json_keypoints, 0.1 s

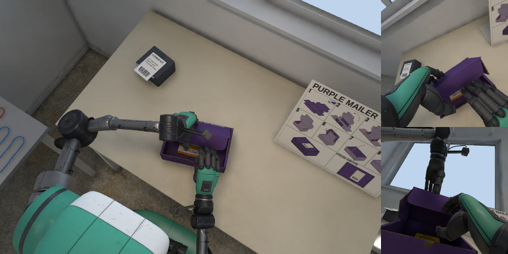R 439 -35 131, 77 52 -38, 47 -5 88, 45, tips 15 17 124, 21 76 126, 4 77 125, -12 79 122, -28 79 109. L 468 13 191, -18 -17 -97, -96 -17 21, 88, tips 15 -2 125, 21 -103 125, 4 -106 125, -12 -95 121, -28 -96 107. Base. Camera 161 -154 1197, 31 17 -93, 45 -89 -1
{"right": {"points": [346.7, -97.2, 176.2, 424.1, -33.7, 102.5, 454.2, -37.0, 159.7], "thumb": [15.3, 16.7, 124.4], "index": [20.7, 76.3, 125.6], "middle": [4.0, 76.6, 125.3], "ring": [-12.4, 79.1, 121.7], "little": [-27.8, 78.8, 108.9]}, "left": {"points": [489.7, 32.9, 307.8, 416.2, 3.8, 202.7, 519.7, 22.3, 180.2], "thumb": [15.0, -2.2, 124.7], "index": [21.4, -103.5, 125.0], "middle": [3.9, -106.2, 124.8], "ring": [-12.5, -94.9, 121.1], "little": [-27.6, -95.6, 106.6]}, "base": [0.0, 0.0, 0.000]}

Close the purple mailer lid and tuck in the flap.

{"right": {"points": [347.6, -96.9, 176.2, 424.8, -33.2, 102.6, 454.9, -36.5, 159.4], "thumb": [15.4, 16.8, 124.5], "index": [20.7, 76.0, 125.6], "middle": [4.1, 76.7, 125.3], "ring": [-12.5, 79.9, 121.9], "little": [-27.9, 79.0, 108.9]}, "left": {"points": [489.3, 32.7, 306.0, 422.6, 5.2, 198.2, 518.1, 22.4, 179.9], "thumb": [15.0, -13.2, 124.7], "index": [21.6, -104.1, 124.7], "middle": [3.9, -106.7, 125.3], "ring": [-12.1, -100.2, 121.9], "little": [-27.6, -83.6, 109.6]}}
